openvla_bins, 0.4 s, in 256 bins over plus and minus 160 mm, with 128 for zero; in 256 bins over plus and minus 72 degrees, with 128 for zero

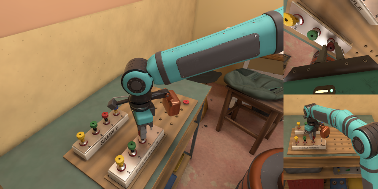R 0 131 596, 4 81 59, -27 -56 78, 25. Camera 1279, -4 -81 -59

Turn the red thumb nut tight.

128 128 128 128 130 129 1
